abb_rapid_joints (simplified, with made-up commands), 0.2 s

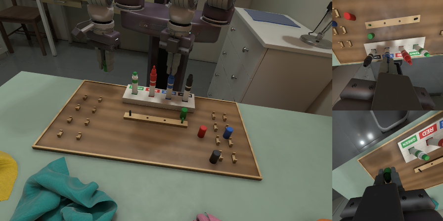R joints -1 17 30 112 -1 21 -163, 376 -187 130, 0 0 -100, 27 96 0, 21. L joints -24 14 34 101 0 32 9, 380 43 160, 0 0 -100, -26 -97 0, 6. Torso joints 717. Base. Camera 941 51 465, -75 -1 -66, -12 99 12
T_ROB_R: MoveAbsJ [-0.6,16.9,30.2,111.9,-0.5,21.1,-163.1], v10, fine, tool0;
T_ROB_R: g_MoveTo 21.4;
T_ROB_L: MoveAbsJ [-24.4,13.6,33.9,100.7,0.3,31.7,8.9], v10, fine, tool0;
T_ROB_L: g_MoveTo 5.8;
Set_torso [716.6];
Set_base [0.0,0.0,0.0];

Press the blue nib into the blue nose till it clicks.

T_ROB_R: MoveAbsJ [-0.7,16.8,30.2,112.0,-0.6,21.2,-163.1], v10, fine, tool0;
T_ROB_R: g_MoveTo 0.3;
T_ROB_L: MoveAbsJ [-24.4,13.6,33.9,100.7,0.4,31.6,8.9], v10, fine, tool0;
T_ROB_L: g_MoveTo 0.0;
Set_base [-0.1,0.2,0.0];
